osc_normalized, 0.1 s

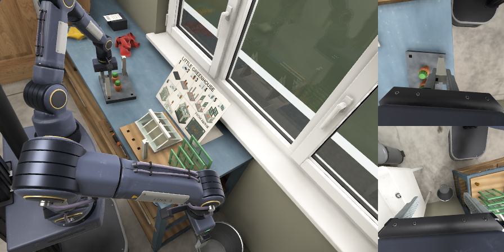R 361 -391 1106, 0 0 -100, 0 100 0, 110. L 324 491 919, 0 -1 -100, -100 4 0, 22. Base. Camera 141 -576 1845, 38 53 -76, 90 -42 16

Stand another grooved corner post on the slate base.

[0.000, 0.000, 0.000, 0.000, 0.000, 0.000, -1.00, 0.000, 0.000, -0.012, 0.000, 0.000, 0.000, 0.81, 0.000, 0.000, 0.000]
